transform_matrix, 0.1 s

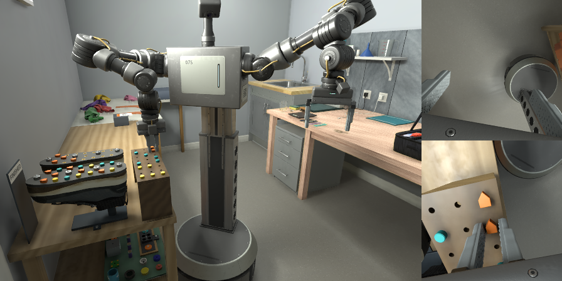R 374 -138 170, 1 0 -100, -64 77 0, 20. L 366 516 328, 0 0 -100, 0 -100 0, 110. Base. Camera 1236 421 569, -89 -31 -34, -33 95 -1
right matrix: -0.765 -0.644 0.006 0.374 -0.644 0.765 0.001 -0.138 -0.005 -0.003 -1.000 0.170; gripper: 0.020
left matrix: 1.000 0.000 0.000 0.366 0.000 -1.000 0.000 0.516 0.000 0.000 -1.000 0.328; gripper: 0.110
base: 0.000 0.000 0.000

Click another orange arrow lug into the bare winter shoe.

right matrix: -0.765 -0.643 0.007 0.374 -0.643 0.765 0.000 -0.138 -0.005 -0.004 -1.000 0.170; gripper: 0.000
